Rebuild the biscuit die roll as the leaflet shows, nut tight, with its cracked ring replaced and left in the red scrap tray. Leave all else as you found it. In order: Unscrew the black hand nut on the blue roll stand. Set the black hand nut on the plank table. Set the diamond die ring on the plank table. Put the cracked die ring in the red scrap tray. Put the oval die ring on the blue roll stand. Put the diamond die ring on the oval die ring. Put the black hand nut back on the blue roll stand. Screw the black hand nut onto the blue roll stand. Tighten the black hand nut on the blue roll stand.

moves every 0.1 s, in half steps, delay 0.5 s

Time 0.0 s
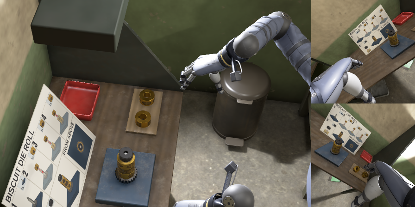C552 R547811505500600500401500516096t515488623i521606624m504606625r487607622l472604602e612796563 L530813392500600500599500484096t515512623i521394624m504394625r487393622l472396602e580800320

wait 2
Ri501500500r500489501l500498501
Ri502500500m501500500r500458494l502476507
Ri502500500m502500500r502437467l506446496
Rm502500500r503451448l507440468
Rl505463455
Rl501490466
hold
Rr500500498l500502495
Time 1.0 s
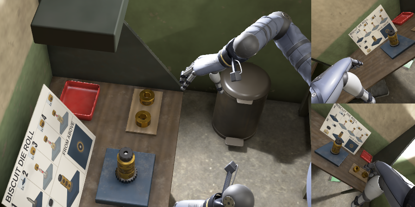C552 R547811505500600500401500516096t515488623i523605624m505606625r487575619l473588608e612796563 L530813392500600500599500484096t515512623i521394624m504394625r487393622l472396602e580800320

Rr500501496l501501497 B503500505
Rr500501496 B511500517
Rr500500498l500500499 B522501534
R493502497r500500499 L494504498 B533501550
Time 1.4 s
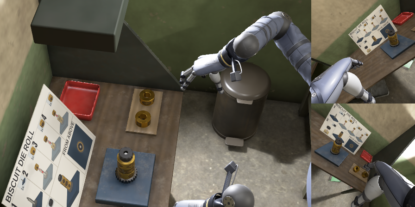C552 R547811505500600500401500516096t515488623i523606624m506606625r490539571l479538566e612796563 L530813392500600500599500484096t515512623i521394624m504394625r487393622l472396602e580800320

R492504494 L493504495 B541502560
R495502496 B545503567
R499500497 L502500496 B546503571
B544503567
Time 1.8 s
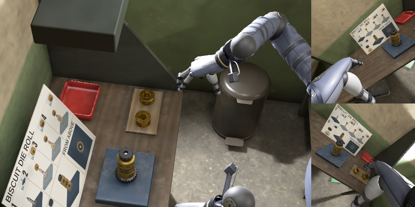C552 R542810502499600500401499513096t515488623i523606624m506606625r490540567l479539560e608796562 L530812388500600500599500487096t515512623i521394624m504394625r487393622l472396602e580800318

B540502559
B533502548
R503498503 L501498503 B523501534
R505498504 B511501517
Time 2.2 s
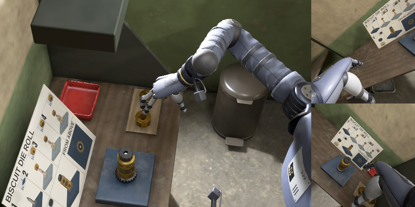C552 R513811480500600500400500494096t515488623i523606624m506606625r490540566l479539560e570796552 L522813365500600500600500506096t515512623i521394624m504394625r487393622l472396602e585801307

R506496507 L502496505
hold
R503500503
hold
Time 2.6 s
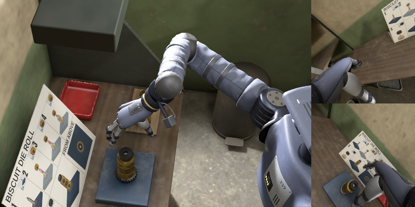C552 R491811456500600500402500478096t515488623i523606624m506606625r490540566l479539560e533796535 L519813344500600500598500522096t515512623i521394624m504394625r487393622l472396602e592801297

hold
L502500501
hold
hold
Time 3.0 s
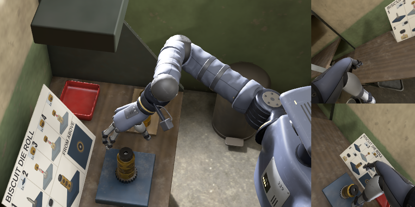C552 R490810454500600500403500477096t515488623i523606624m506606625r490540566l479539560e528796532 L519812343500600500597500523096t515512623i521394624m504394625r487393622l472396602e593801296

hold
R499504502500514500500t500505501i500491501m500494500 B500500500
R500510506500532500500t500512501i500485501m500488500
R497516507500546500500t500512501i500487500m500488500
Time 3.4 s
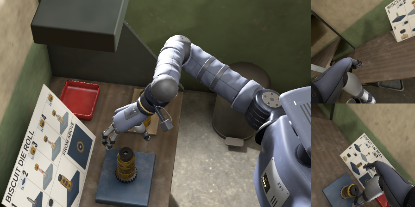C552 R490811454500600500403500476096t515488623i523606624m506606625r490540566l479539560e528797532 L519813343500600500597500523096t515512623i521394624m504394625r487393622l472396602e593801296

R497520507500556500500t500511500i501496500m500489500e491472479
R496522509500562500500t500505500i501498500m500495500e498450480
R497520512502564501500t500502500i500498500m500499500e501438477
R497522512502564501500t500506500i500495500m500498500r500500499l500500499e500440470
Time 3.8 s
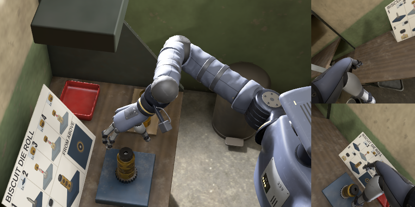C552 R490811454500600500401500483095t515491624i523599625m506603625r490540566l479539560e528796532 L519813343500600500597500523096t515512623i521394624m504394625r487393622l472396602e593801296

R495522511500564500500t500501500i500499500m500499500r499500500l501500500e500444465
R495522511500564500500m500498500r499500500e501444461
R495522511500566500500r500500501e503442458
R497522512500566500500e503444456
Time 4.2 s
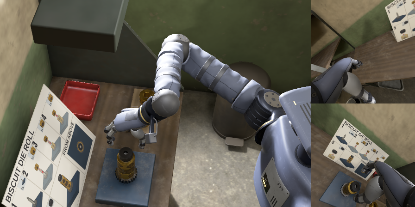C552 R489816456500600500403500525072t515503624i524590625m506590625r490540566l479539560e526791528 L519813343500600500597500523096t515512623i521394624m504394625r487393622l472396602e593801296

R498522510500564500500e504448454
R496520509500560500500e504456454
R496518509500556500500r500500499e503464456
R497514507500544500500e504470465
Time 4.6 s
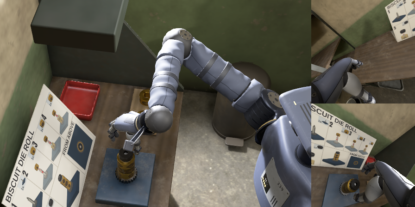C552 R488821459500600500426500567068t515505624i524588625m506589625r490540566l479539560e526779521 L519813343500600500597500523096t515512623i521394624m504394625r487393622l472396602e593801296

R500510506500530500500e505476472
R500504504500516500500e508482482
hold
R500500500
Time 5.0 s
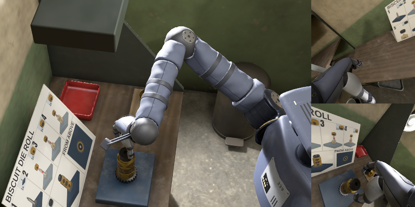C552 R488826461500600500463500593069t515505624i524588625m506589625r490540567l479539560e527768512 L519813343500600500597500523096t515512623i521394624m504394625r487393622l472396602e593801296

hold
hold
hold
R503516499e497500497
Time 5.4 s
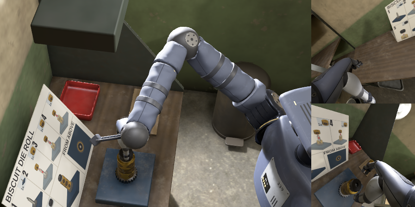C552 R487827462500600500483500598069t515505624i524588625m506589625r490540566l479539560e529762506 L519813343500600500597500523096t515512623i521394624m504394625r487393622l472396602e593801296

R504534500e493506495
R503546499
R501546498
R500536500
R502524501
R502512501
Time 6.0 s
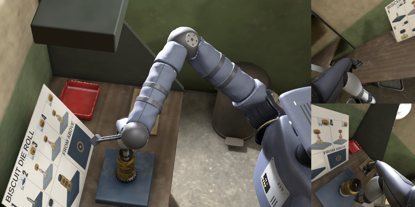C552 R487829462500600500482500598069t515505624i524588625m506589625r490540566l479539560e529762505 L519813343500600500597500523096t515512623i521394624m504394625r487393622l472396602e593801296

hold
R500500500
hold
Rt500504500i500496500m500496500
